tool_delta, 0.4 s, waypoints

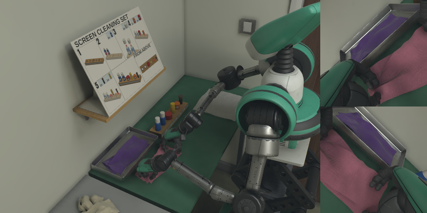R 2 1010 1072, 1 100 -1, -92 2 38, 48, tips 15 15 124, 24 78 126, 6 79 125, -10 40 66, -22 39 60. L -103 1015 915, -6 100 5, 79 8 -61, 13, tips 16 -38 122, 23 -65 125, 6 -65 124, -10 -42 58, -22 -41 53. Base. Camera 1029, -3 57 82, 100 5 0

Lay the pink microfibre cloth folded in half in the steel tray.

R500500502500500500501t500500500i500500500m500500500r500500499l500500500 L499500504492500500507t499507502i500500500m500499500r500501504l501501504 B500500500
